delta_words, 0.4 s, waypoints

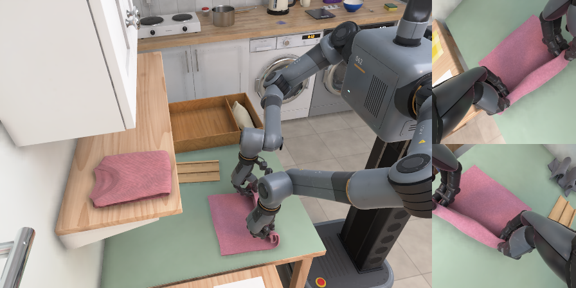R 93 827 722, 49 87 5, -86 50 -14, 2, tips 18 38 123, 24 57 123, 6 55 123, -14 43 56. L 128 827 563, 49 86 12, 85 -50 15, 3, tips 16 -38 123, 24 -58 124, 6 -57 123, -14 -43 56. Base. Camera 1699, -3 64 77, 100 5 0

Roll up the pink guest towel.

R left 12 down 3 near 2 tipaway 2 tipright 12 close 2t500510497i500496499m500498499r500499500 L left 12 down 4 near 2 tipaway 2 tipright 12 close 3t501490497i500503499m500503499r500501500
